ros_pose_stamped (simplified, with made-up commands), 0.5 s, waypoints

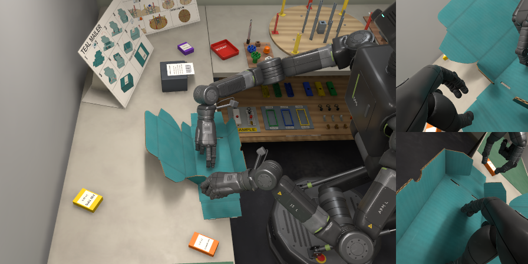R 586 -14 776, 2 2 -100, 0 100 2, 96, tips 15 -8 123, 24 104 125, 6 104 125, -10 40 66, -21 39 60. L 585 195 832, 24 -6 -97, -94 23 -25, 32, tips 15 -23 124, 24 -70 125, 6 -70 125, -10 -40 66, -21 -39 59. Base. Camera 703 887 1922, -5 -66 -75, -100 5 2
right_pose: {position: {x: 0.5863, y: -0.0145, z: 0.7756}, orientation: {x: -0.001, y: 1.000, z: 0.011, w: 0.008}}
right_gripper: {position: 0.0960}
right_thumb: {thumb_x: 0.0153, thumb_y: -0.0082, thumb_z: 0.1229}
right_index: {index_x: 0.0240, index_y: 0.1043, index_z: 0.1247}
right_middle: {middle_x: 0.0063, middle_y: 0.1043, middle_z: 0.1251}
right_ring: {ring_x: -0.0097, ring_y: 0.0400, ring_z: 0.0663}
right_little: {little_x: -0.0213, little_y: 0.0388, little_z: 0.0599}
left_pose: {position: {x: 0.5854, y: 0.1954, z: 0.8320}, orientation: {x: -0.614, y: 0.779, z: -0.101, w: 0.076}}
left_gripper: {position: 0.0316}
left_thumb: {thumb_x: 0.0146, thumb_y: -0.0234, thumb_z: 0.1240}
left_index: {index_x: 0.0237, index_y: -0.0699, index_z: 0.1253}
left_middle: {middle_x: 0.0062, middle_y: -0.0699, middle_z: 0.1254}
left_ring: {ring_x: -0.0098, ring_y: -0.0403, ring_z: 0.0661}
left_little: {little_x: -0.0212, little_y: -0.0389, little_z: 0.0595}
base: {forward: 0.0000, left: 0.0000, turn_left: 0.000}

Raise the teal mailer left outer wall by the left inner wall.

right_pose: {position: {x: 0.5845, y: -0.0184, z: 0.7624}, orientation: {x: 0.001, y: 1.000, z: -0.008, w: 0.002}}
right_gripper: {position: 0.0823}
right_thumb: {thumb_x: 0.0155, thumb_y: -0.0060, thumb_z: 0.1243}
right_index: {index_x: 0.0240, index_y: 0.1041, index_z: 0.1247}
right_middle: {middle_x: 0.0053, middle_y: 0.0969, middle_z: 0.1271}
right_ring: {ring_x: -0.0102, ring_y: 0.0395, ring_z: 0.0667}
right_little: {little_x: -0.0212, little_y: 0.0393, little_z: 0.0604}
left_pose: {position: {x: 0.5386, y: 0.2157, z: 0.8300}, orientation: {x: -0.690, y: 0.695, z: -0.141, w: 0.144}}
left_gripper: {position: 0.0474}
left_thumb: {thumb_x: 0.0150, thumb_y: -0.0134, thumb_z: 0.1240}
left_index: {index_x: 0.0238, index_y: -0.0802, index_z: 0.1253}
left_middle: {middle_x: 0.0063, middle_y: -0.0797, middle_z: 0.1255}
left_ring: {ring_x: -0.0098, ring_y: -0.0403, ring_z: 0.0662}
left_little: {little_x: -0.0204, little_y: -0.0389, little_z: 0.0596}
base: {forward: 0.0002, left: 0.0000, turn_left: 0.000}
